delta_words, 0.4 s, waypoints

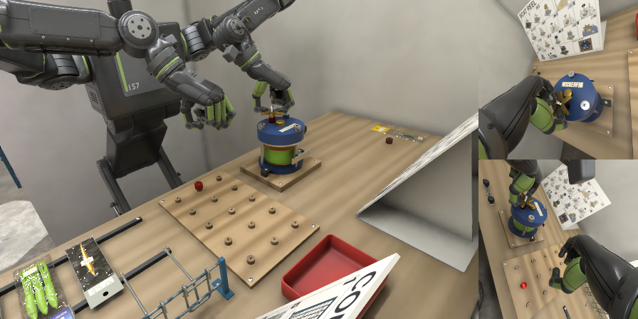R -78 234 541, 0 100 0, 99 0 -15, 13, tips 18 27 106, 18 67 108, 6 43 74, -10 40 66, -22 39 60. L 74 260 685, 0 100 0, -99 0 17, 11, tips 17 -25 106, 18 -59 108, 6 -44 67, -10 -42 59, -21 -41 54. Base. Camera 408, -3 49 87, 100 7 0

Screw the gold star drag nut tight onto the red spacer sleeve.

R right 0 tipaway 0 open 1t500499500i500501500m500500500r500500500l500500499 L right 4 down 1 near 6 cw 43 close 11t500497499i501505498m500499497r500499498l500500498 B500500500
